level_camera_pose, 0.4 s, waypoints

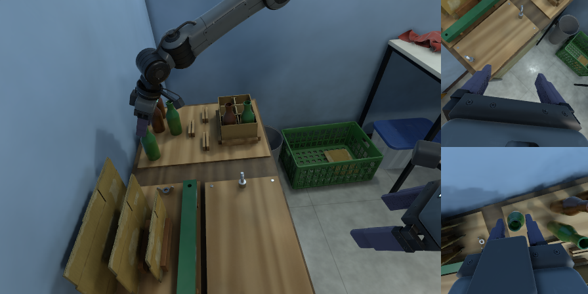R -269 461 603, -38 92 1, 3 0 100, 46. L 233 379 216, -39 83 40, 77 5 64, 94. Base. Camera 593, -5 68 73, 100 7 0
R433615401462592501503500600046 L558595304461583540577505564094 B500500500

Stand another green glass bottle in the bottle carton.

R432618401461592501502500600006
